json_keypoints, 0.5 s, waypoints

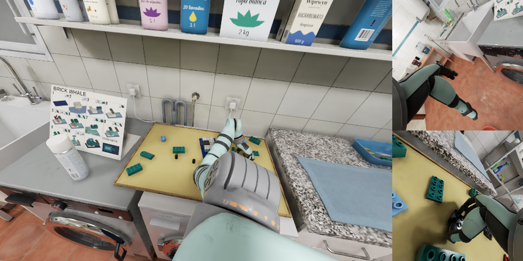R 14 -666 859, 0 -1 -100, -97 25 0, 16, tips 14 19 90, 14 59 91, 5 37 59. L 541 148 1095, 0 0 -100, -100 0 0, 81, tips 13 10 103, 18 -89 104, 3 -90 105. Base. Head -66 36. Camera 69 -81 1432, 28 -74 -61, -91 -41 7
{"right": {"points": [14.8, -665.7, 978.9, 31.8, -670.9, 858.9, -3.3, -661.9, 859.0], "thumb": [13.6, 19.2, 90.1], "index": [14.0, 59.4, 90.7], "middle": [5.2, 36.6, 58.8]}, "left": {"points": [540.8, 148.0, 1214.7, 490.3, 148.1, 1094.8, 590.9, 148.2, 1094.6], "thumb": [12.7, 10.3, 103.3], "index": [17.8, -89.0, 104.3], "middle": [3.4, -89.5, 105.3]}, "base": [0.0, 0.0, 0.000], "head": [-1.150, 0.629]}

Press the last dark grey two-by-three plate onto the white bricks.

{"right": {"points": [22.9, -666.7, 1018.8, 32.8, -668.9, 898.7, 11.8, -665.7, 898.8], "thumb": [13.6, 23.1, 89.2], "index": [14.1, 55.2, 90.7], "middle": [5.2, 36.7, 54.6]}, "left": {"points": [540.9, 147.8, 1214.7, 490.3, 148.0, 1094.8, 590.9, 148.0, 1094.6]}, "base": [-0.1, 0.0, 0.000]}
